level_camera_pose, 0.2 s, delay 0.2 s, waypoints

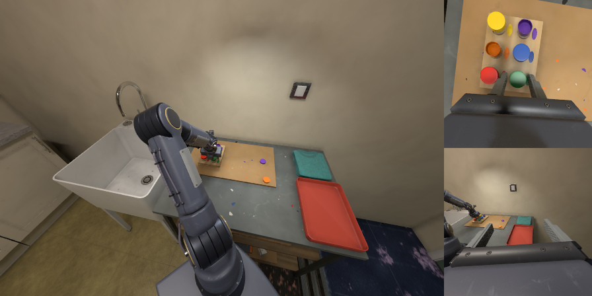R 463 281 -117, 1 10 99, 100 -5 -1, 110. L -51 641 614, 6 91 41, 99 0 -15, 45. Base. Head 56 43. Camera 1506, 0 68 73, 100 0 0
R616570221501510599600495499110 L487660404506591541599500485045 B500500500 E500500

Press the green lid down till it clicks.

L487657405506591541599500485045 E497500
